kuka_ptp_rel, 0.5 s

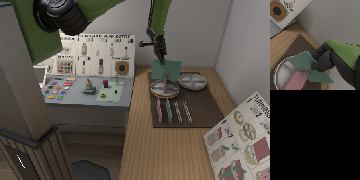R joints -54 137 109 -25 114, 523 -369 217, 7 -29 -95, 96 28 -1, 0, tips 15 39 125, 24 54 125, 5 52 125, -10 43 56. Torso joints 798. Base. Camera -426 -605 670, 77 32 -55, 39 -92 0

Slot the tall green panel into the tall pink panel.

SET_torso({t1 -17.9})
